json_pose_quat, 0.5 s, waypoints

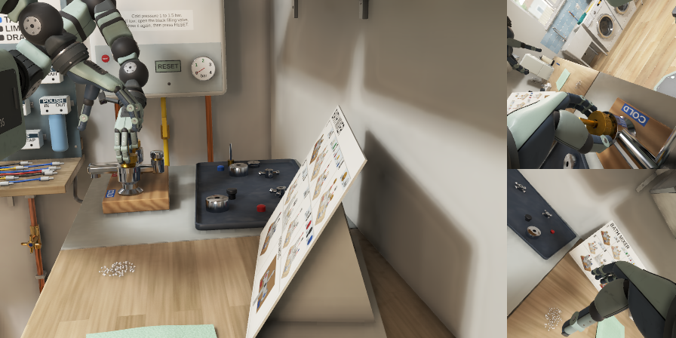R 402 -210 248, 0 0 -100, 100 0 0, 81, tips 13 -10 103, 18 89 104, 3 90 105, -11 90 102. L 360 84 121, 2 1 -100, 1 100 2, 45, tips 14 -10 105, 21 -68 106, 5 -68 105, -9 -35 50. Base. Camera 663 -1212 433, -1 97 -26, 100 0 -2
{"right": {"position": [0.402, -0.210, 0.248], "rotation": [0.000, -0.707, -0.707, 0.001], "gripper": 0.081, "thumb": [0.013, -0.010, 0.103], "index": [0.018, 0.089, 0.104], "middle": [0.003, 0.090, 0.105], "ring": [-0.011, 0.090, 0.102]}, "left": {"position": [0.360, 0.084, 0.121], "rotation": [0.012, 0.006, 1.000, 0.007], "gripper": 0.045, "thumb": [0.014, -0.010, 0.105], "index": [0.021, -0.068, 0.106], "middle": [0.005, -0.068, 0.105], "ring": [-0.009, -0.035, 0.050]}, "base": [0.000, 0.000, 0.000]}

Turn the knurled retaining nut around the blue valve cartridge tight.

{"right": {"rotation": [0.000, -0.707, -0.707, 0.000]}, "left": {"position": [0.360, 0.083, 0.121], "rotation": [0.015, -0.132, 0.991, 0.006], "gripper": 0.024, "thumb": [0.013, -0.016, 0.104], "index": [0.020, -0.064, 0.105], "middle": [0.005, -0.063, 0.105], "ring": [-0.009, -0.034, 0.056]}}
